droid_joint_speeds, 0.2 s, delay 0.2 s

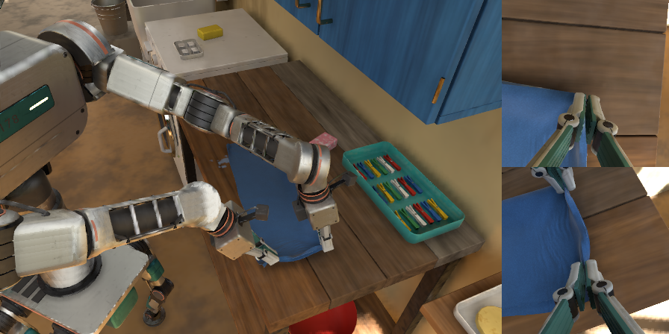R joints 107 1 -121 79 -112 44 -137, 679 95 41, 47 33 -82, 58 -81 0, 3. L joints 78 6 -52 44 78 -111 101, 788 184 39, 25 9 -96, 59 -81 8, 3. Torso joints 258. Camera 841 -386 792, -30 67 -68, 92 40 0

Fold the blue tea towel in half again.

[0.15, 0.17, 0.11, -0.15, 0.28, 0.06, -0.43, 1.00, 0.19, -0.06, 0.14, -0.09, -0.13, 0.37, -0.16, 1.00, 0.000]
